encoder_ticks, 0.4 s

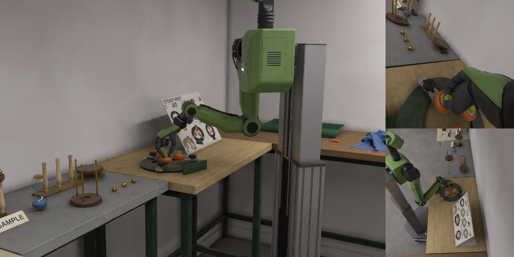R joints -11 7 123 -75 11, 417 -194 61, 0 0 -100, 99 -14 0, 9, tips 15 34 123, 24 59 124, 6 57 125, -10 40 60. Torso joints 852. Base. Camera 667 1727 537, -18 -97 -18, -98 19 1
1928,2126,3443,1190,2178,9,15,34,123,24,59,124,6,57,125,-10,40,60,852,0,0,2048

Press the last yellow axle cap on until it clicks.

1929,2124,3458,1174,2177,0,19,64,109,21,46,119,5,41,116,-10,42,57,852,0,0,2048
